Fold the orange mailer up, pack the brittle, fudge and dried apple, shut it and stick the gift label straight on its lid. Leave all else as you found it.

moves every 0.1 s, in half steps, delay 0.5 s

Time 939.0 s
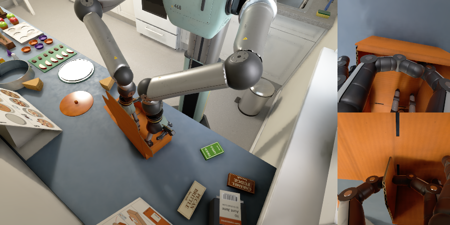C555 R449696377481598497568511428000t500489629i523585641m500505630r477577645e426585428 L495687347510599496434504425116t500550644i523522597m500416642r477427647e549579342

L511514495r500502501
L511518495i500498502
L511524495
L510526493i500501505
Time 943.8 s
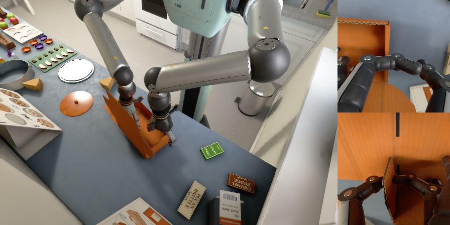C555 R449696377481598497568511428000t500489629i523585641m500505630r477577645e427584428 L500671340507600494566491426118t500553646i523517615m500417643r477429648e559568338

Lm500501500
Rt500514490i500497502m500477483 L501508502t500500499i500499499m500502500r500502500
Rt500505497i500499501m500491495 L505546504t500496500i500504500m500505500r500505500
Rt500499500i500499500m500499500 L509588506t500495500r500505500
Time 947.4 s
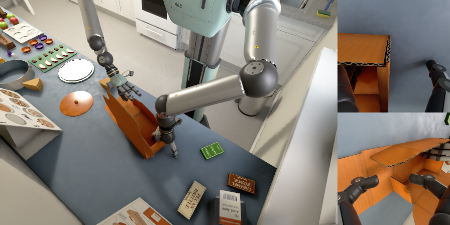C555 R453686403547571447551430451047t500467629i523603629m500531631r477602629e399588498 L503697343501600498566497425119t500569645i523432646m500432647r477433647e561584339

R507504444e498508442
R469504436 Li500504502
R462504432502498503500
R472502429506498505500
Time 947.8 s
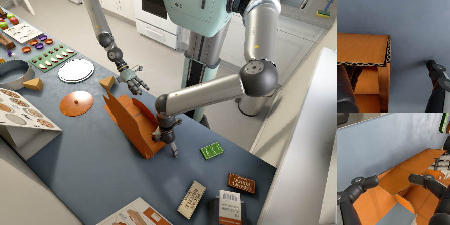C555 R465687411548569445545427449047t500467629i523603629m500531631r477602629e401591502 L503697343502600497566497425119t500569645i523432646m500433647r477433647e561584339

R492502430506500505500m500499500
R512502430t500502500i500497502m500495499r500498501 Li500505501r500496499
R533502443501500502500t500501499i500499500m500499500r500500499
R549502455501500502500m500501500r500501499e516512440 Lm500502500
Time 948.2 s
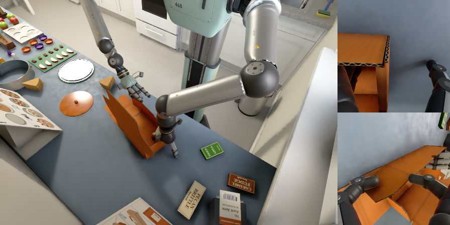C555 R463688397548569446546428448047t500467629i523603629m500531631r477602629e400593491 L503697342501600498566497425120t500569645i523432647m500432647r477433647e561584339

R559502473i500502499e516512450
R558500488i500500501
R538500498i500500501
Lm500503501
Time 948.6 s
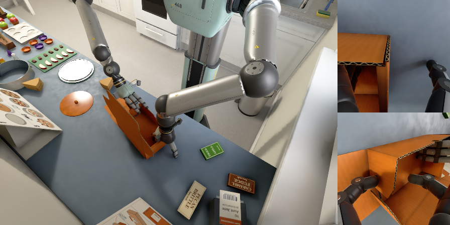C555 R465688383547572449548430446044t500467629i523601630m500529630r477601630e402595477 L503697342501600498566497425119t500569645i523432647m500432647r477433647e561584339

Li500506502
R494500502i500501499
R472500502
R449500507i500502498
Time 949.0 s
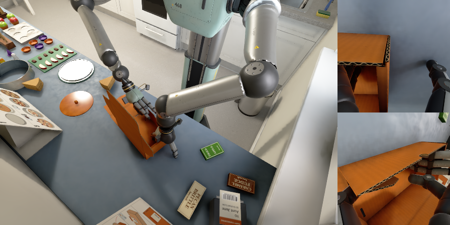C555 R476689379546572449548431446046t500467629i523603629m500531630r477603629e405597469 L503698342501600498566497425119t500569645i523432646m500432646r477433647e561584339

R440500523
R437498539
R430492554506500505500e481466550
R419488562515500514500e481450543
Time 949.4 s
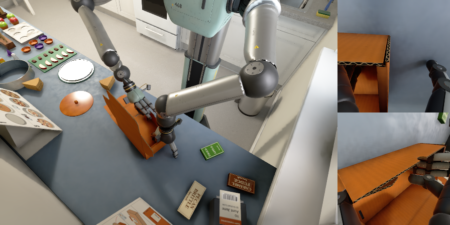C555 R473689379546572449548431446046t500467629i523601631m500531630r477603629e404597470 L503698342501600498566497425119t500569645i523432646m500432646r477433647e561584339

R420492549521500519500e487452519 Li500506502
R425500533526500523500
R426502527530500525500 Li500506502r500496499
R430504525530500525500 Lm500503501
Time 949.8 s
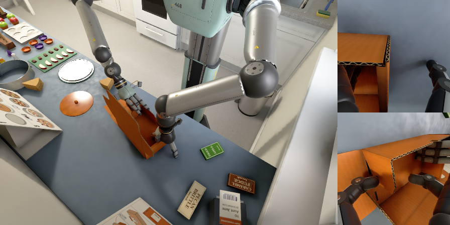C555 R459688387545574450549433445046t500467629i523601631m500531630r477603629e401592481 L503697342502600498566497425119t500569645i523432646m500432646r477433647e561584339

R436508528528500526500
R449516531527500525500 L502522503
R453520533527500525500e507480454
R458518530525498522500 Li500506502
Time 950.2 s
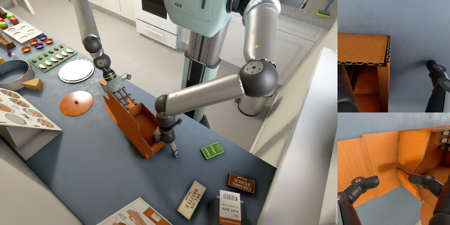C555 R443687397532588464558452434046t500467629i523601631m500531630r477603629e399583482 L503697343502600498566497425119t500569645i523432646m500433646r477433647e561584339

R473510517516498516500 Lr500502500
Lm500502502
Lr500503501
hold
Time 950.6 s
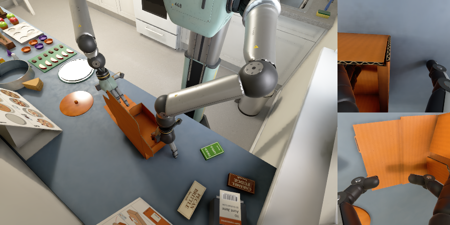C555 R430691404516597483564477427046t500467629i523601631m500531630r477603629e399578475 L503698343502600498566497425118t500569645i523433647m500433646r477430646e560584339

R500500500
hold
R497516500499502498500
R496544501498502497500 Li500505502
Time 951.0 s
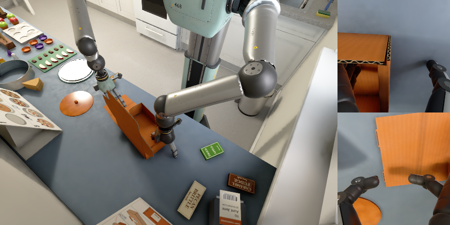C555 R427692407509599490566486426046t500467629i523601631m500531630r477603629e400577471 L503697343502600499566497425119t500569645i523433647m500433647r477432646e560584339

R496554501 Lm500501501
R497540500
R504520495 Lr500501500
R512508489 Li500505501
R516504484t500499501
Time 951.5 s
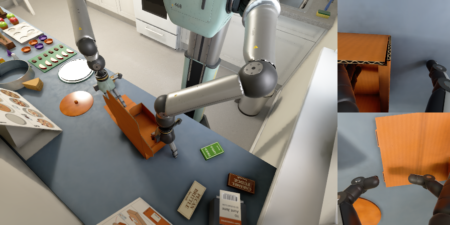C555 R427695407510599489565486426046t500467629i523601631m500531630r477603629e400580471 L503697343502600498566497425119t500569645i523433647m500433647r477432647e561584339

R516504481t500499502 Li500504501r500501500
R514502485
Rt500501502
hold
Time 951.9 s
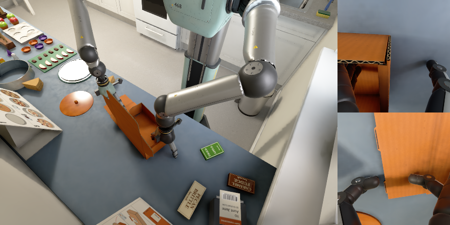C555 R427701406510599489565485426046t500468628i523601631m500531630r477603629e401583469 L503697343502600498566497425119t500569645i523433647m500433647r477432647e560584339

R505506494t500505501
Lm500500501
R505502494495500496500t500506501
R505496494t500507501 Li500503501
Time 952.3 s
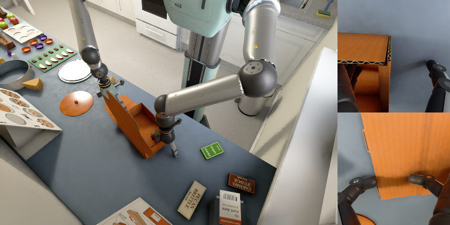C555 R429701404509599490565486426050t500464629i523601631m500531630r477603629e402584466 L503697343502600498566497425118t500569645i523433647m500433647r477433646e560584339

R504490495493500493500t500508501
R504484495489500488500t500508500 Lr500499500
R504478495484500484500t500509499
R507474495480500482500t500509498e488494555 Lm500499500
R507474495476500480500t500509497e489494557
